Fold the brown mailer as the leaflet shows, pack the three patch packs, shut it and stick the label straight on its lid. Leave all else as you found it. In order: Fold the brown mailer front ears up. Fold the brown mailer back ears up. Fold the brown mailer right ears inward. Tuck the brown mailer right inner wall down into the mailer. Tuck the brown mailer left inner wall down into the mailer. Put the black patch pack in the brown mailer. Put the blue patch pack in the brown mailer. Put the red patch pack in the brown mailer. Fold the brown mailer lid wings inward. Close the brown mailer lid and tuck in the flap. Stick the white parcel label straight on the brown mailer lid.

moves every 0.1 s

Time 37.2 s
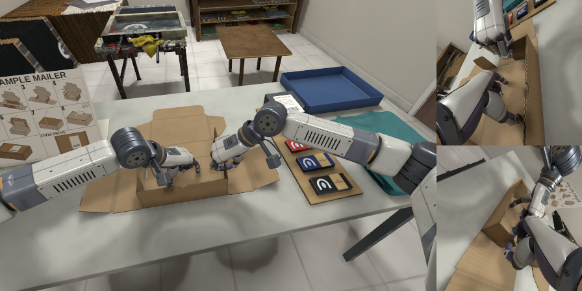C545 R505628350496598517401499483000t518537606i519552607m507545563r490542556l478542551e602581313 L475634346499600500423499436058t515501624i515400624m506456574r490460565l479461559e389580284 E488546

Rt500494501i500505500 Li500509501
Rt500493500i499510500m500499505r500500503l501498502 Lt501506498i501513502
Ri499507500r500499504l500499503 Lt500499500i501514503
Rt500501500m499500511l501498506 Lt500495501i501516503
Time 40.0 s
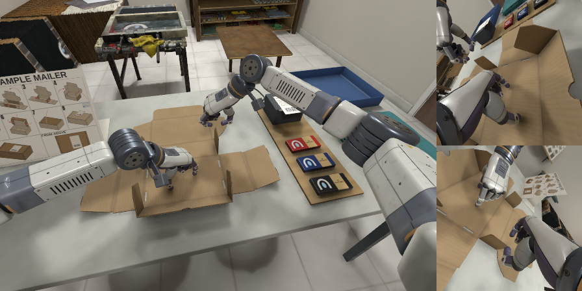C545 R500614385497598517401500483014t517526606i517568608m506543575r490540566l478539560e580575327 L475634346501600501423501436048t514498624i516413626m506456574r490460566l479461560e389580283 E488546

R499503503 Lt502488501i500503500
Li500502500
Lt503488501
Li500502500
R499504504 Lt504488501i500501500
R499505505 Li499501500
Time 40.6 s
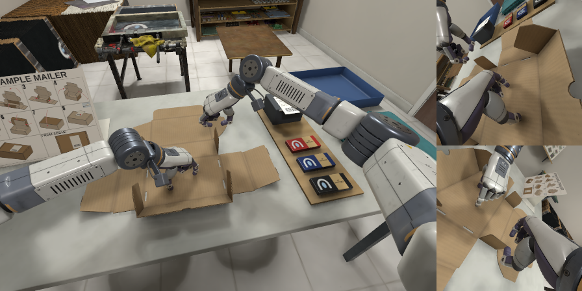C545 R500615385497598517401500483014t517526606i517568608m506543575r490540566l478539560e580575327 L475634346500600501423501436048t514497624i516412625m506456574r490460566l479461560e389580283 E488546

Lt505489500i499500500
hold
hold
R499510505t500501500i500498500 Lt505489501i499500501
R499517506t500506498i501494498m500500498r500500498l501500498 Li499499501
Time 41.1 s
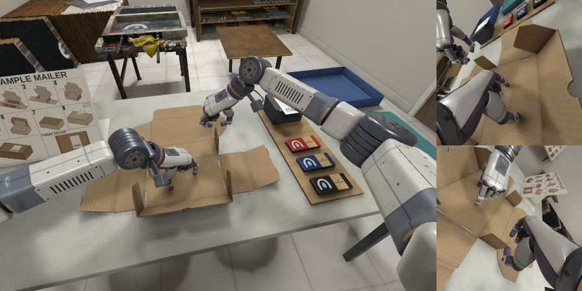C545 R499616386497598518401500483013t517527606i518567608m506543574r490540566l478539560e579576327 L475634346500600501423501437048t515496624i516411626m506456574r490460566l479461560e389580283 E488546

R499521505t500504500i500497500m500500499r499500500l501500500
R499519504t501507498i501494498m500500498r500500498l500500499e499504499
R500516503500499500500t500501501i500497501m500500501r500500501l500500501 Li499498500
R500513503t500501501i500497501 Li498497500
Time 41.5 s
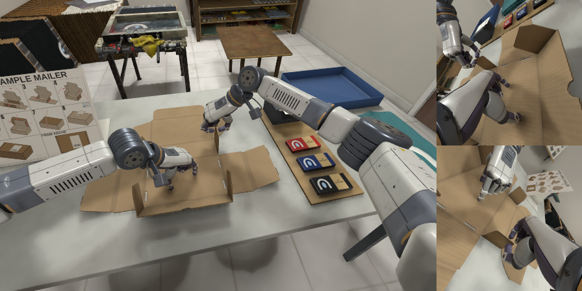C545 R499623386497598518402500482004t518533605i518561607m506543573r490540565l479539559e579578327 L475634346501600501423501437047t515496624i516411626m506456574r490460566l479461560e389580283 E488546

Rt500500501 Li498497499
Rt500502499i500496499 Lt504490501
Rt501511495i502489494m500500497r500500497l500500498 Li498496499
Rt500502500i500499500m500500501r500500501l501500500 Lt505491501
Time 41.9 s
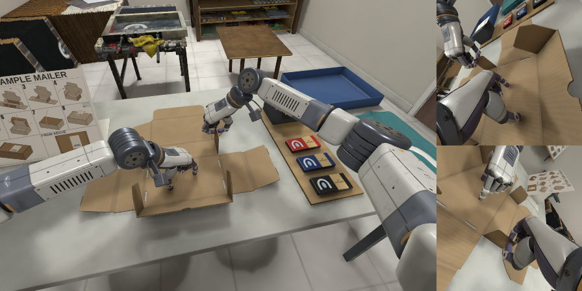C545 R499623386497598518402500482000t518538604i519554605m506543572r490540565l479539559e578578326 L475634346500600500423500437047t514496625i515411625m506456574r490460566l479461560e389580283 E488546

Rt501505498i501495498m500500499r500500499l500500499
Rt501508496i502492496m500500497r500501498l500501498 Li499496500
Rt501511494i502489494m500500497r500500497l501500497 Li499495499
Rt501509496i501491496m500500497r500500497l501501497
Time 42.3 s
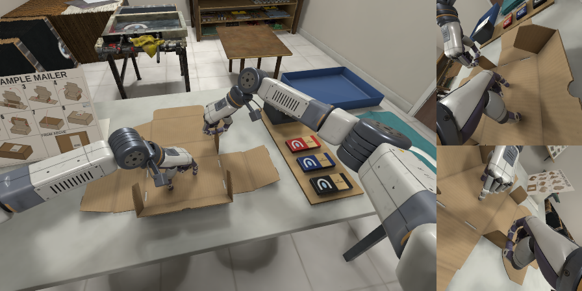C545 R499623386496598518402500482000t519539604i522554606m506543570r490540563l479539557e579578326 L475634346500600500423500436048t515496625i515409625m506456574r490460566l479461560e389580283 E488546

Rt500507497i499492496m500500497r500500497l501501498 Lt504492500
Rt500513493i499487492l500500498 Li499497500
Rt502518488i501483487m500500497r500500497l500500498
Rm500500497l500500498 Lt504493501
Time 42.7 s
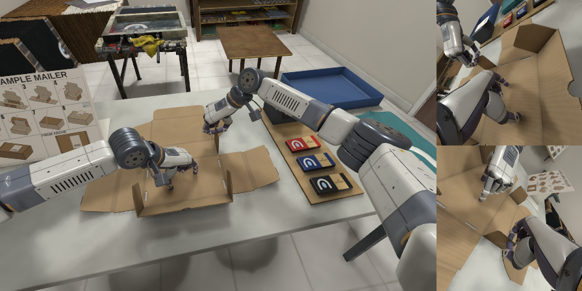C545 R499623386497598518402500482000t518540605i520554607m506543567r490540560l479540554e579578326 L475634346500600500423500436049t515496624i514408625m506456574r490460566l479461560e389580284 E488546

Rt503520487i503481487m500500497r500501497l500501498 Li500498500
R500502503500500500500t504520487m500500497l500501498
R501500501502500500500m500501498 Li500498500
R501498497504500500500t504520486i504481486r500501498l500501499 Li500498500
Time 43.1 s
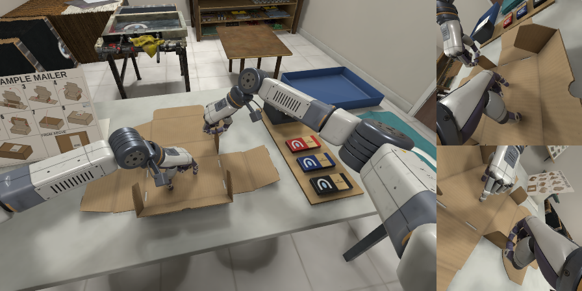C545 R500623385496598520402500482000t517540606i519554608m506544564r490541557l478541552e580578326 L475634346500600500423500436049t515496624i515409625m506456574r490460566l479461560e389580283 E488546

R501496493505500501500 Li500498500
R502496490505500501500 Li500498500
R502496487504500501500i504481485m500501499r499501499l500500499
R503498484504500501500 Lt503493501
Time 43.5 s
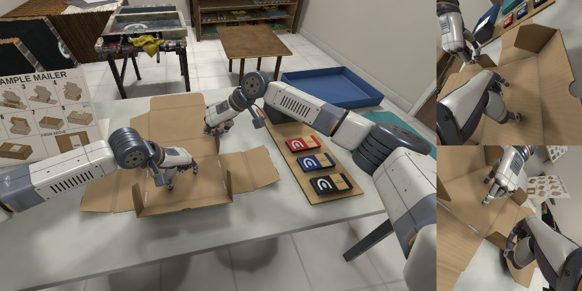C545 R500620381495596527402500482000t517540606i519554608m506545563r490542556l478542551e586579323 L475634346500600500423500436049t516497624i515409625m506456574r490460566l479461560e389580283 E488546

R503501480504500501500 Li500498500
R504504477504500500500 Lt503493501
R504507475504500500500
R504510476504500500500
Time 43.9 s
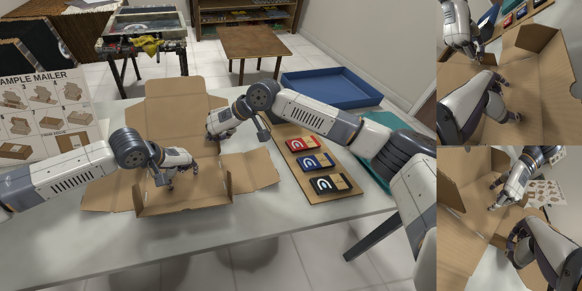C545 R501619372494594534401500483000t517540605i519554608m506545562r490543556l478542551e594579320 L475634346500600500423500436049t515497625i515409625m506456574r490460566l479461560e389580284 E488546

R504514477503500501500e519502488
R504516479503500501500 Li499499500
R503517481503500500500 Lt503494501
R503518483504499500500
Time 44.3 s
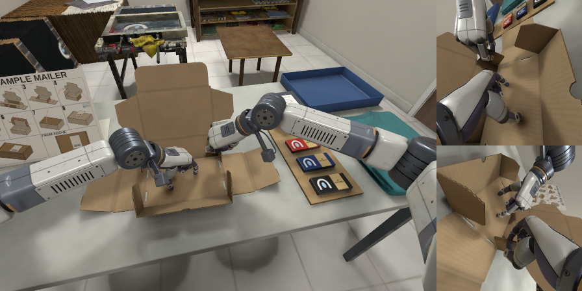C545 R503622364493591540401500483000t518540605i519554608m506545562r490543556l478542551e601580315 L475634346500600500423500436049t515497625i515409625m506456574r490460566l479461560e389580284 E488546

R503519486504499500500
R502519489504500500500
R501517492504500500500
R501516495504500500500 Lt504494500
